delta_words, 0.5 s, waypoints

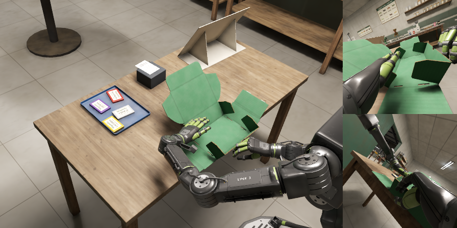R 335 1078 891, -68 72 14, -70 -70 13, 15, tips 15 32 125, 23 62 125, 6 62 125, -10 40 66, -21 39 60. L 179 1084 970, 50 83 24, -36 45 -81, 30, tips 57 -104 75, 27 -144 97, 4 -153 102, -17 -144 97, -40 -125 83. Base. Camera 1921, 3 69 72, 100 -5 0

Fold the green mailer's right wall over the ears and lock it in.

R left 16 up 12 away 16 tipnear 1 tipright 4 open 1t500500500i500500500m500500500r500500500l500500500 L right 25 down 10 near 20 tipaway 0t499499500i500501501m500500500r500501501l500503503 B500500500
